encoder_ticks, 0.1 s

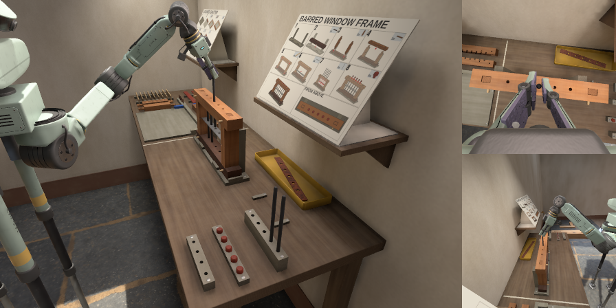R joints -59 105 52 80 -83 -104 -28, 801 191 379, 49 6 -87, 11 -99 0, 9. Torso joints 609. Base. Camera 444 -871 622, 33 81 -48, 93 -38 0
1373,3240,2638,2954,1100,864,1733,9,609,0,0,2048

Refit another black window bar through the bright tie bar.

1362,3220,2648,2981,1101,875,1723,0,609,0,0,2048
